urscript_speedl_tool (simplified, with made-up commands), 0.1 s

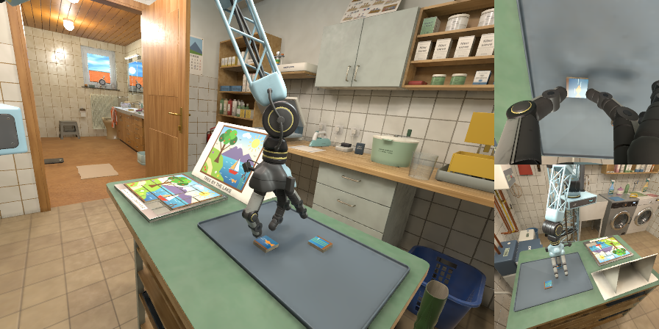R 74 304 535, -1 100 0, 75 1 66, 33, tips 0 -29 176, 30 124 157, 0 27 178, -30 125 157. Base. Camera 363, 2 26 97, 100 -8 0

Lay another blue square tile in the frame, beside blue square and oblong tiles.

speedl(in_tool([-0.017, 0.003, 0.012, 0.00, 0.00, 0.00]), a=5)
rq_move(199)
set_thumb([0.000, 0.000, 0.000])
set_index([0.000, 0.000, 0.000])
set_middle([0.000, 0.000, 0.000])
set_ring([0.000, 0.000, 0.000])
set_base([0.000, 0.000, 0.00])
